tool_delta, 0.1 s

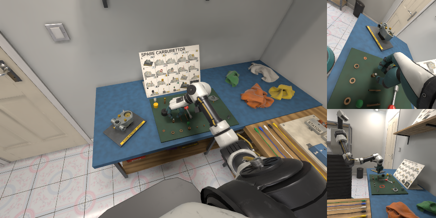R 65 619 476, -5 100 0, -100 -5 8, 20, tips 15 29 124, 24 65 125, 6 65 125, -10 40 66, -22 39 60. Base. Head -26 49. Camera 694, 0 76 65, 100 0 0

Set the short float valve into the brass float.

R500500503500500500501t500500500i500500500m500500500r500500500l500500500 B500500500 E501500
